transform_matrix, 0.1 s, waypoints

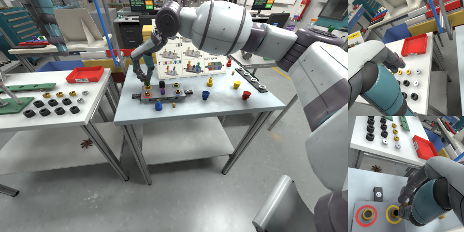R 751 -288 84, 1 0 -100, 86 51 1, 2, tips 22 46 153, 34 70 155, 9 67 154. L 767 -45 265, 0 0 -100, -100 0 0, 119, tips 22 14 152, 30 -130 154, 6 -130 154. Base. Camera 240 -51 376, 55 -44 -71, -62 -78 0
right matrix: -0.508 0.861 0.012 0.751 0.861 0.508 0.002 -0.288 -0.004 0.012 -1.000 0.084; gripper: 0.002; thumb: 0.022 0.046 0.153; index: 0.034 0.070 0.155; middle: 0.009 0.067 0.154
left matrix: 0.000 -1.000 0.000 0.767 -1.000 0.000 -0.001 -0.045 0.001 0.000 -1.000 0.265; gripper: 0.119; thumb: 0.022 0.014 0.152; index: 0.030 -0.130 0.154; middle: 0.006 -0.130 0.154
base: 0.000 0.000 0.000

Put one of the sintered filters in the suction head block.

right matrix: -0.511 0.859 0.001 0.743 0.859 0.511 -0.002 -0.289 -0.002 -0.001 -1.000 0.080; gripper: 0.000; thumb: 0.022 0.049 0.152; index: 0.033 0.068 0.154; middle: 0.009 0.066 0.154
left matrix: -0.001 -1.000 0.000 0.768 -1.000 0.001 0.000 -0.045 0.000 0.000 -1.000 0.265
